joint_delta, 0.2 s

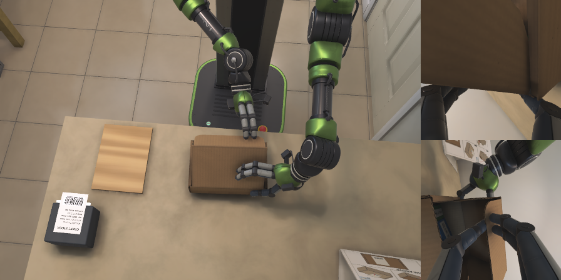R joints -47 -11 89 -54 -35 66, 507 49 149, 95 24 17, -17 -3 98, 1, tips 0 -11 146, 12 6 146, -12 8 146. L joints 0 19 68 22 -70 -99, 635 61 105, 15 -87 -47, 29 49 -82, 80, tips 0 49 146, 12 -47 147, -12 -48 147. Torso joints 781. Base. Camera 947 14 1193, -37 -7 -93, -13 99 -2

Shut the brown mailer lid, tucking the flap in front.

R511489570698417308503t500498500i500503500m500503500 L498494508496500512498t500497500i500500500m500500500 B500500500
